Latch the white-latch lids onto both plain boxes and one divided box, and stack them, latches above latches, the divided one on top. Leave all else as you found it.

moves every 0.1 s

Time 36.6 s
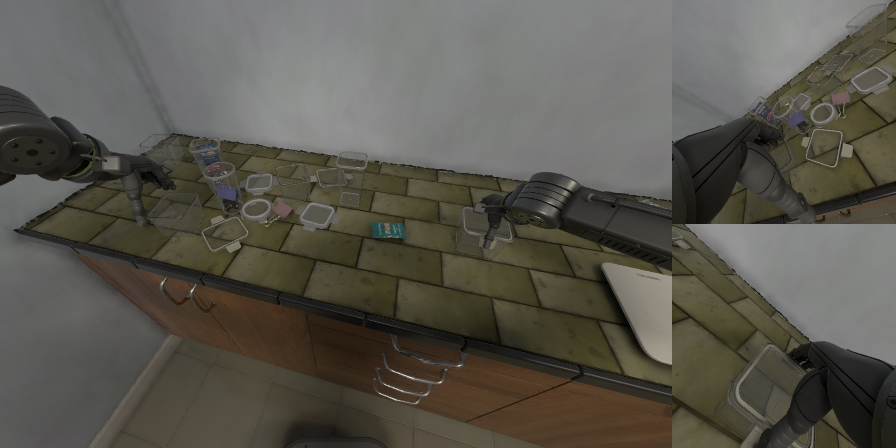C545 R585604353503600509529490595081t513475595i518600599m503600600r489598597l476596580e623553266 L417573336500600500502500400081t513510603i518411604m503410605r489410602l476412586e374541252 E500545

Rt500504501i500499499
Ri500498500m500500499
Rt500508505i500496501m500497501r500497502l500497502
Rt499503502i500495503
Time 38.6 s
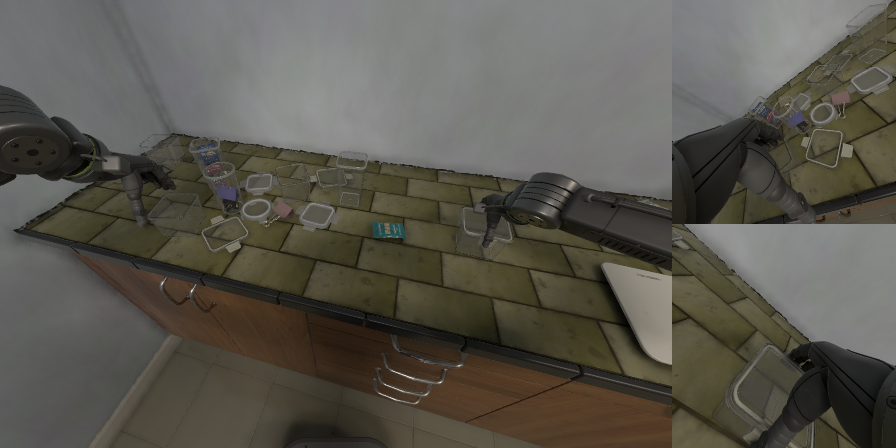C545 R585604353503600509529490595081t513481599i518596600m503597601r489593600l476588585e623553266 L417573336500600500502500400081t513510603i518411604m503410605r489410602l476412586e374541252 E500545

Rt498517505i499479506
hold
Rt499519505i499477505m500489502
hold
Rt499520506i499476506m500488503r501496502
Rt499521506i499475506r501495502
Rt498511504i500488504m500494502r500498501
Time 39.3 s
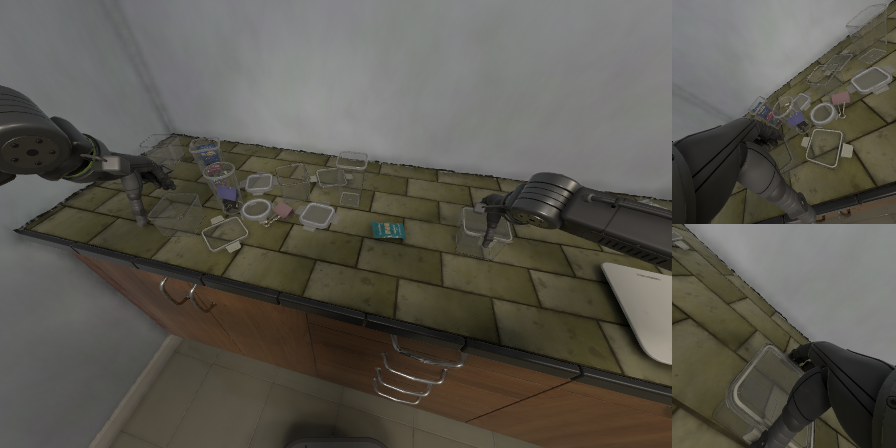C545 R585604353503599509529490595081t513481599i518596600m503596601r489594600l476588585e623553266 L417573336500600500502500400081t513510603i518411604m503410605r489410602l476412586e374541252 E500545

R500501499t500501500i500501500m500500499r500500499
Rt500499499i500501499m500501499r500501499l500501499
R500500499t498499499i500501499m500502499r500502499l500502498
R501499499498500501500t498498499i500501499m500502499r500502499l500503498
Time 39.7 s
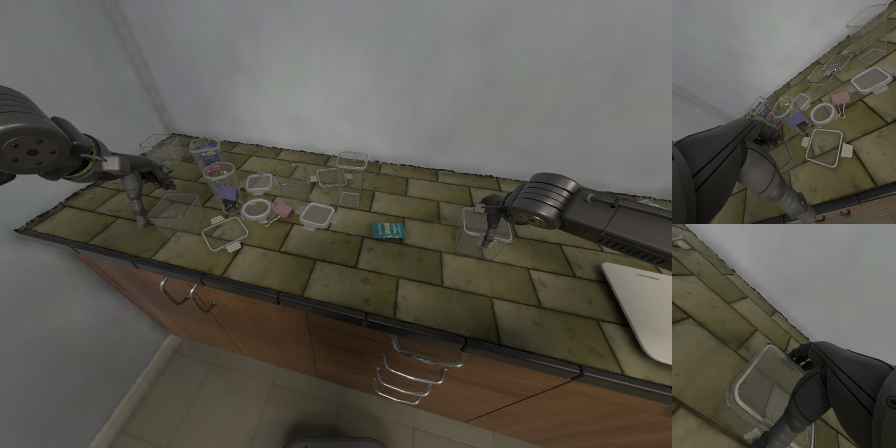C545 R585604353503600509529490595081t514480598i518599599m503599600r489595599l476589585e623553266 L417573336500600500502500400081t513510603i518411604m503410605r489410602l476412586e374541252 E500545

R501500500496500502500t499497498i500502498m500502498r500503498l500504498
R501501500494500502500t500494496i500506496m500506495r501507495l500509493
R500503500491500503500t499494495i500506495m500505496r501509494
R500503500490500503500t499495495i500503497
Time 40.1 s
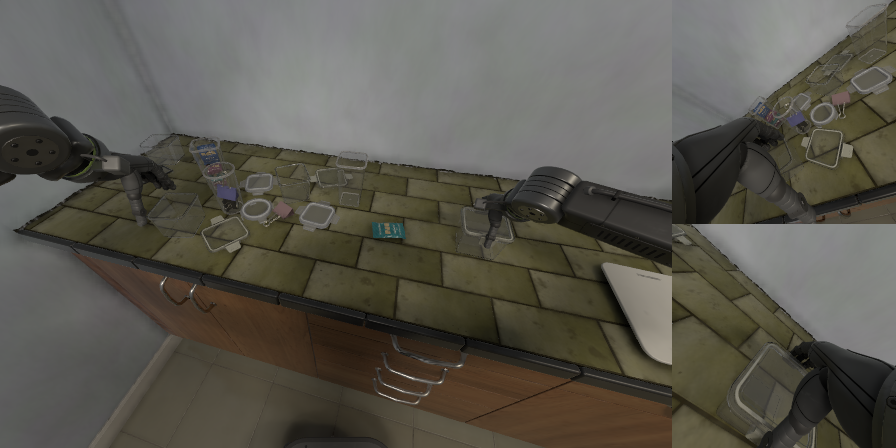C545 R585604353501600504529496596081t512475595i518603596m503603597r489600596l476595581e622553268 L417573336500600500502500400081t513510603i518411604m503410605r489410602l476412586e374541252 E500545

R500503501491500503500t500499499i500500499r500503498l499504496
R500502500494500502500t501502501i500499501r500501499l499503497
Rl499503497
hold
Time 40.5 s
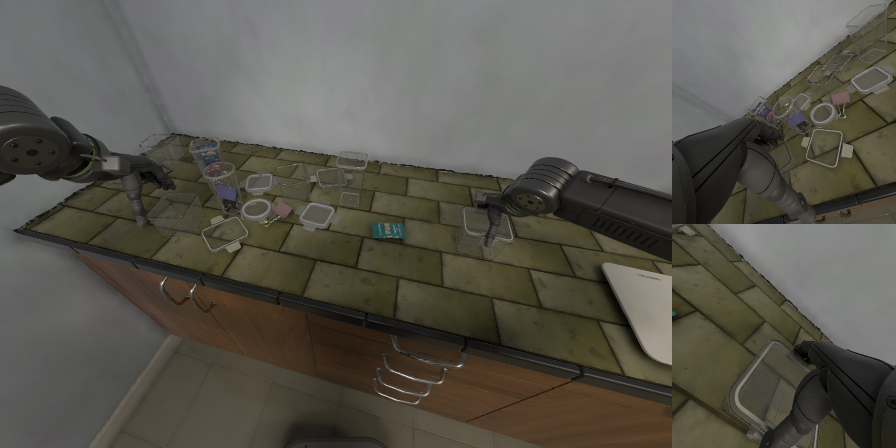C545 R585605353498600494529506595081t512473593i518604594m503605595r490605593l476600576e621552270 L417573336500600500502500400081t513510603i518411604m503410605r489410602l476412586e374541251 E500545

R500499499t500501501
Rt500501501
Rt500501501
Rt494502502i501494505m500495506r499495505
Rt486502500i500492505m500490505r499488506
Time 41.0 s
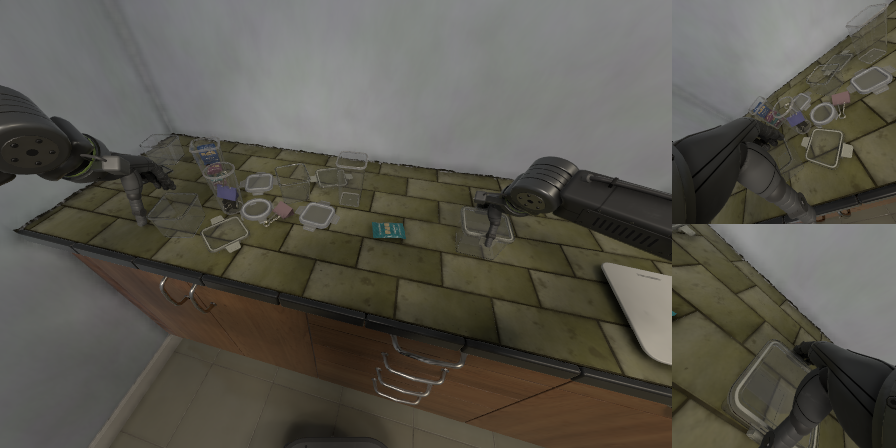C545 R585605353498600494529506595081t512475594i518603595m503605596r489605593l475601575e621552270 L417573336500600500502500400081t513510603i518411604m503410605r489410602l476412586e374541252 E500545

Rt486504501i500485506m500487505r499484506
Rt488510504i500484506m500484504r500484505
Rt494518507i500484505m500484503r501484504
Rt497521508i500484505m499484503r501484503
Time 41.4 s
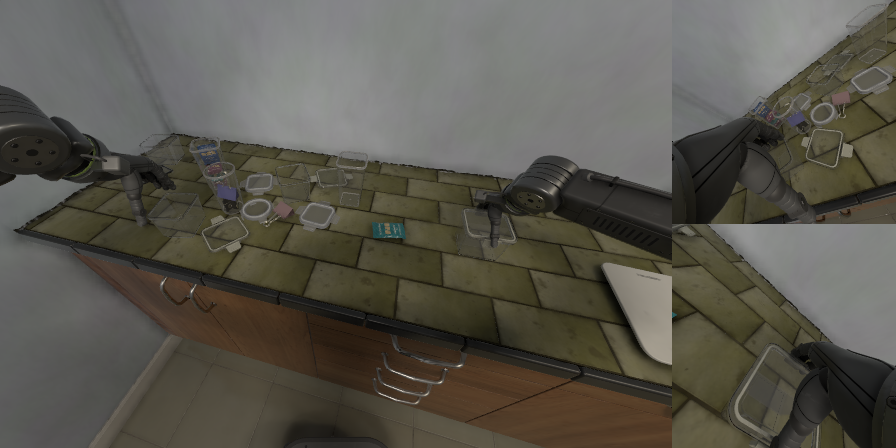C545 R585605353498600494529507595081t499476595i519594600m503595601r489590600l475601575e621552270 L417573336500600500502500400081t513510603i518411604m503410605r489410602l476412586e374541252 E500545

Rt494525507i500484504m499484502r501484502
Rt492529506i500484504m499484502
Rt491531506m499484502
Rt492530506i499487504m499483502
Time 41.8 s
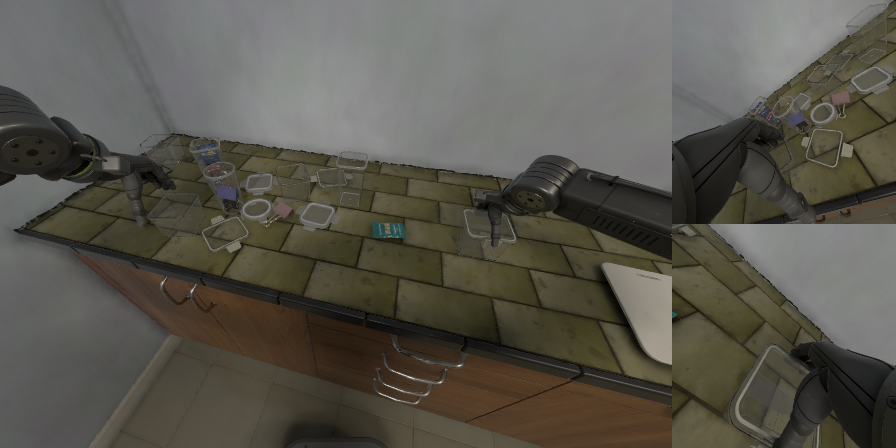C545 R585605353498600493529507595081t497479595i519594600m503595602r489590599l475601575e621552270 L417573336500600500502500400081t513510603i518411604m503410605r489410602l476412586e374541252 E500545

Rt495521506i499486504r500486502
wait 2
Rt498511504i500493502m499491501r500493502
R501501499t500501500i500501500m500501500r500501500
R501500499t500500499i500502499m500501499r500501500l500501499
Rt498499498i500501499m500501499r500501500l499502498
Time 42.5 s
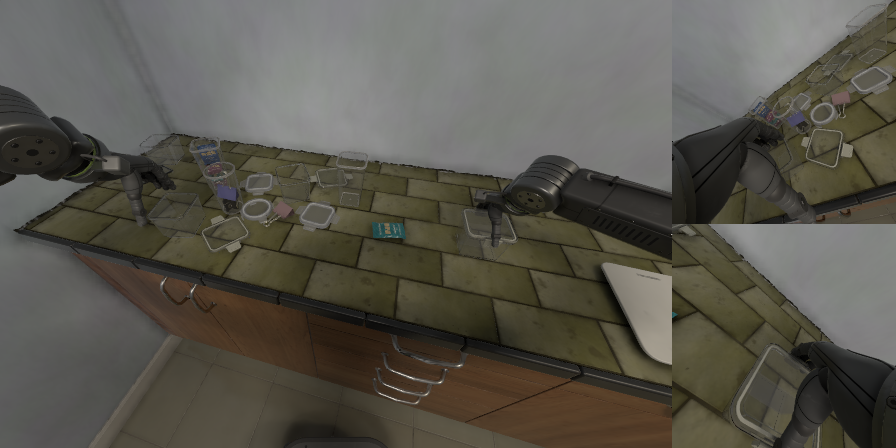C545 R585605353498600493529507595081t498478595i519597599m503597601r489593599l475601575e621552270 L417573336500600500502500400081t513510603i518411604m503410605r489410602l476412586e374541252 E500545

Rt499498498i500501499m500501498r500501500l499502497
R500497499t499497498i500502499m500502498r500502500l499503497
R500487499t499497498i500503498m500503498l500501498
R498476498500498500500m500502499r501502500l500500499
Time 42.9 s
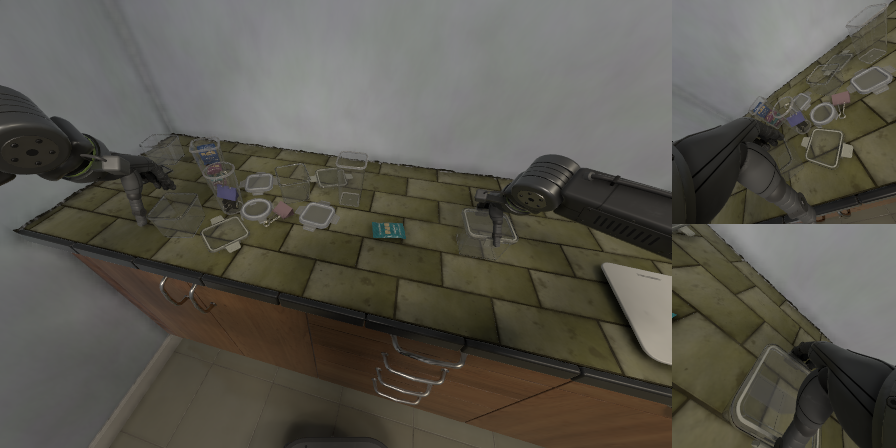C545 R585604353498600494529507595081t496474592i519599597m503599599r489595598l475603573e621552270 L417573336500600500502500400081t513510603i518411604m503410605r489410602l476412586e374541251 E500545

R489471497500488500500t500500499i500499500r501500500l500499501e500491499
R478473496500476500500t500501500l500499501e500491499
R469482495500465500500t505501502i499500500m500503498r500501500e499493501
R464491494500459501500t511500503i499503499m500504498r500505498
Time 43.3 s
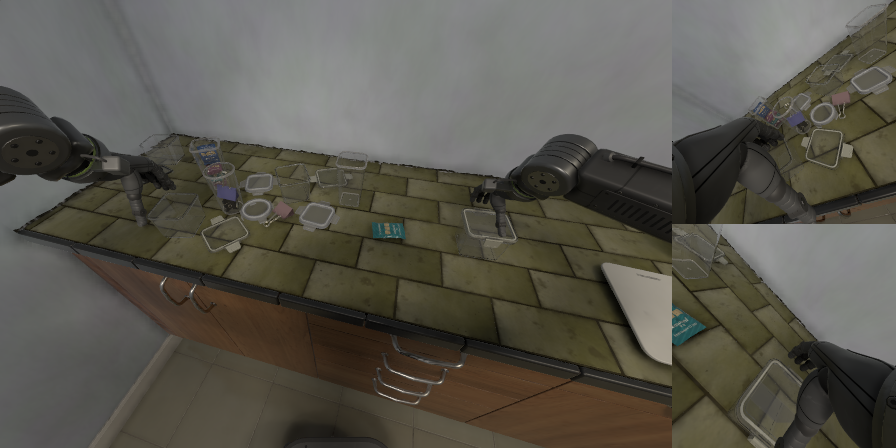C545 R579595352500600493507507600081t497475592i519598597m503600598r490596598l476600576e621549269 L417573336500600500502500400081t513510603i518411604m503410605r489410602l476412586e374541252 E500545

R463496494500457501500t513500502i499504498r500509495l500501499
R462498493500456501500t511500501i500504498r500508494
R462498493500456501500r500505496
R463498494500458501500t503500501
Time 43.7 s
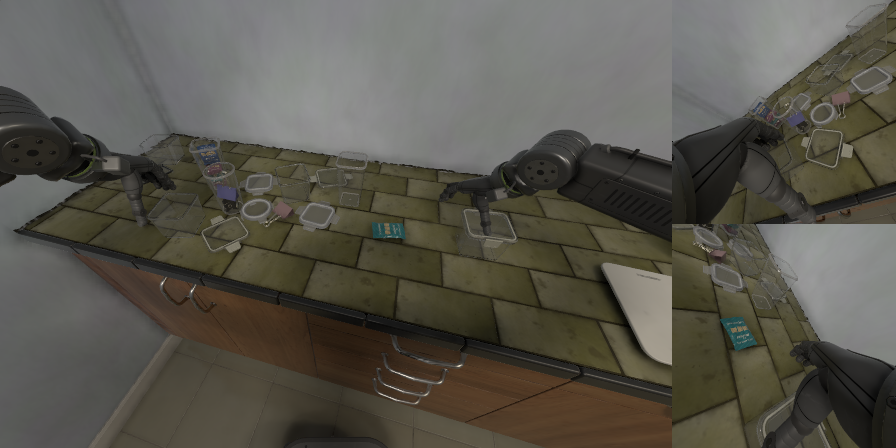C545 R567594350503600493457507590081t511474594i518603595m503603596r490604593l476600575e620549272 L417574336500600500502500400081t513510603i518411604m503410605r489410602l476412586e374541252 E500545

R468499495500464501500i500501500m500501500
R475499496501472501500t501500500
R485499496501483500500e494497509
R494499497500492500500e496497506
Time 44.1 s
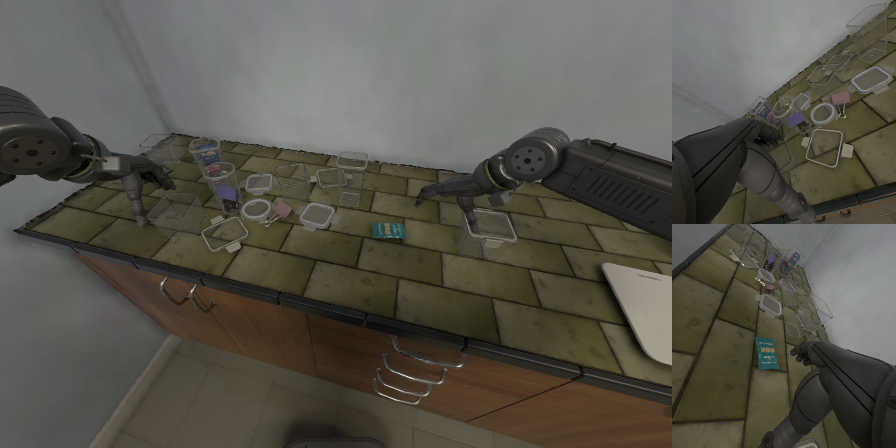C545 R558594349505600495429507570081t512475595i518604595m503604596r490605593l476601575e617550276 L417574336500600500502500400081t513510603i518411604m503410605r489410602l476412586e374541251 E500545

hold
hold
R500500499
hold
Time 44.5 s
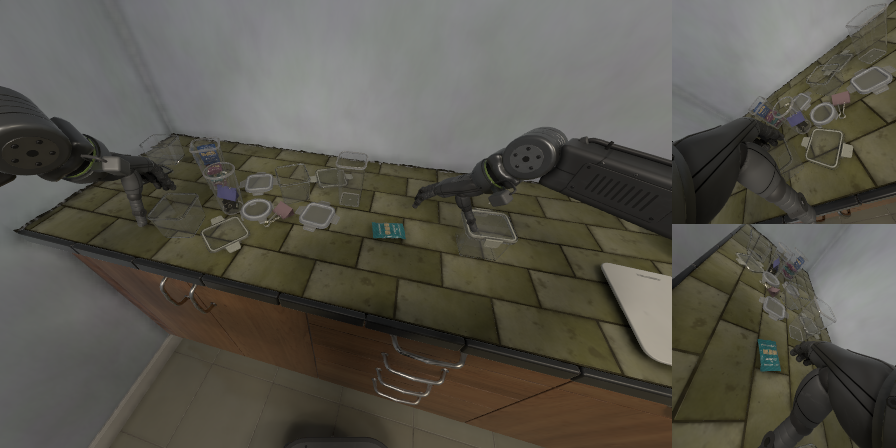C545 R557594349505600495426507567081t512475594i518604595m503604596r490605593l476601575e617549277 L417574336500600500502500400081t513510603i518411604m503410605r489410602l476412586e374541251 E500545

B501503502
B503511506
B507522512
B511534519
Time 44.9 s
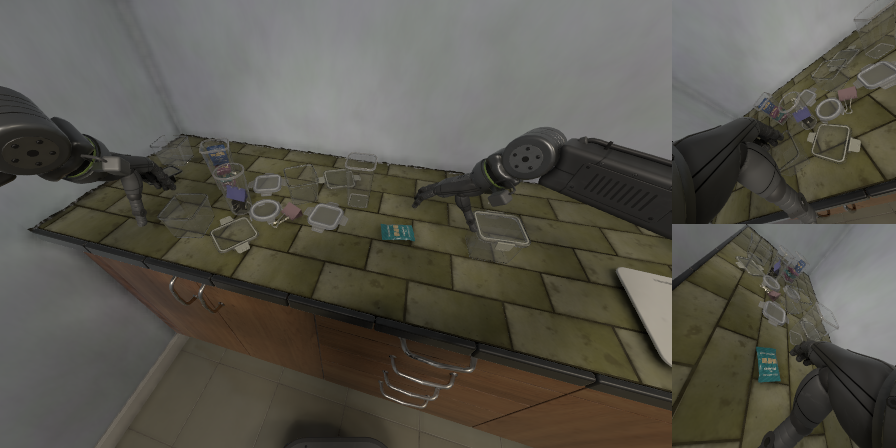C545 R556594349504600495426506567081t512475594i518604595m503604596r490605593l476601575e617549276 L416573337499600500502500400081t513510603i518411604m503410605r489410602l476412586e374541252 E500545

B513545525
B515553530
B517559533
B518562535
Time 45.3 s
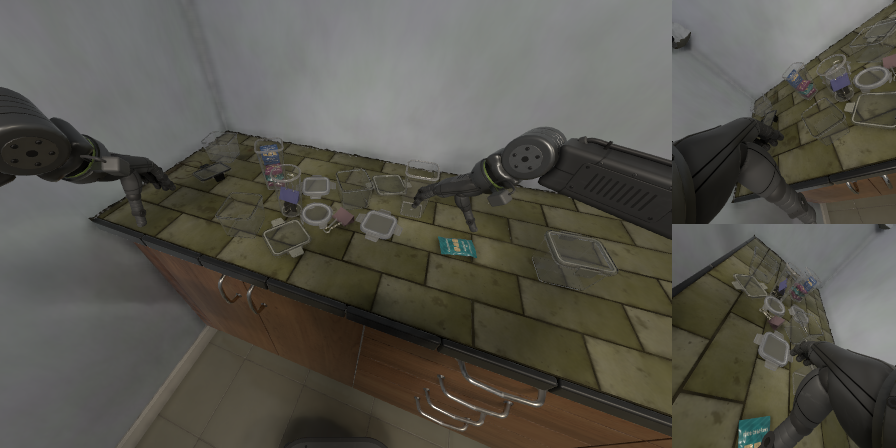C545 R557594349505600495426507567081t512475594i518604595m503604596r490605593l476601575e621549274 L417574336500600500502500400081t513510603i518411604m503410605r489410602l476412586e377541252 E500545

B518562535
B517560534
B516556531
B514550527
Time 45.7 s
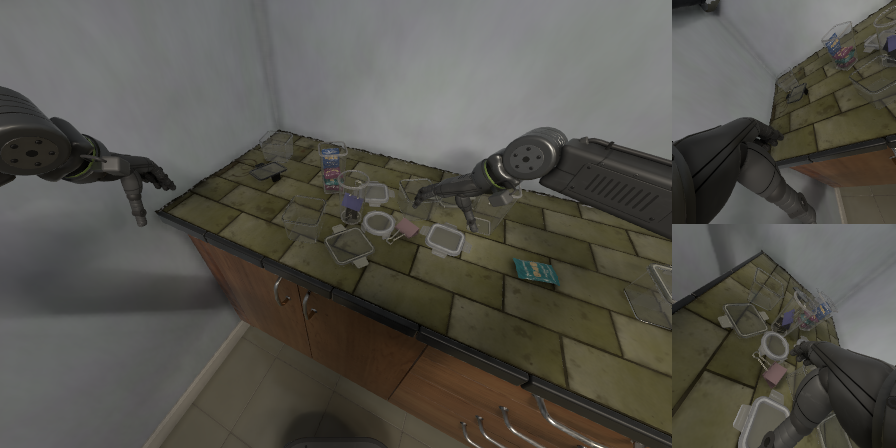C545 R557594349505600495426507567081t512475594i518604595m503604596r490605593l476601575e621549274 L417574336500600500502500400081t513510603i518411604m503410605r489410602l476412586e378541251 E500545

B512541523
B509530518
B505518511
B502507504
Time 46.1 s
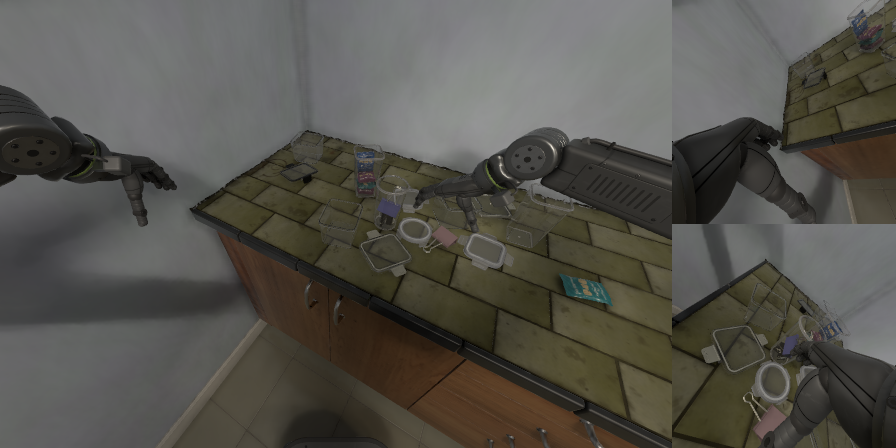C545 R558594348505600495426507567081t512475594i518604595m503604596r490605593l476601575e619549275 L418574336500600500502500400081t513510603i518411604m503410605r489410602l476412586e376541251 E500545

hold
hold
hold
hold
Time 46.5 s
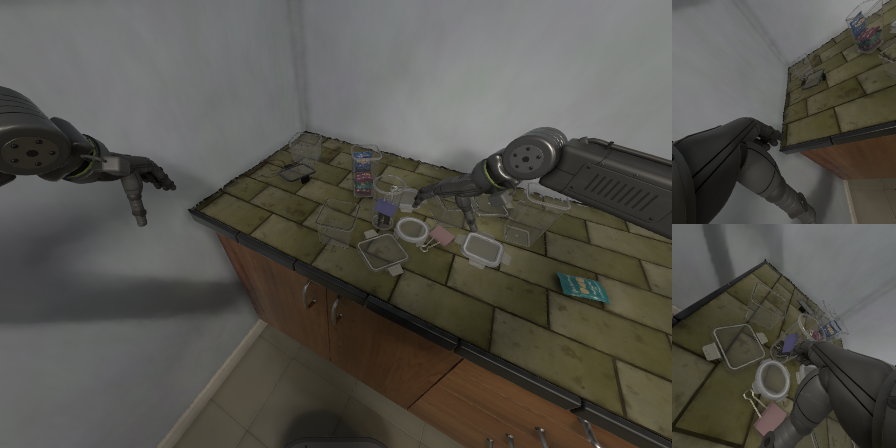C545 R557594349505600495426507567081t512475594i518604595m503604596r490605593l476601575e616549277 L417573336500600500502500400081t513510603i518411604m503410605r489410602l476412586e373541251 E500545

hold
hold
hold
R501498499
